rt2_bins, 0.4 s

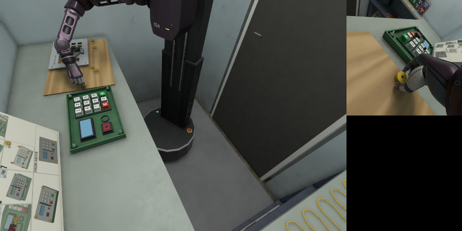R 443 -297 877, 0 0 -100, 37 93 0, 17, tips 13 18 105, 13 61 106, 5 36 63, -8 34 55, -18 33 50. Base. Camera 779 482 1501, -56 -32 -77, -56 82 7

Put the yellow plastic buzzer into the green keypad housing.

0 128 128 128 128 128 128 254 128 134 127 129 121 127 128 128 127 128 128 126 128 128 126 128 128 128
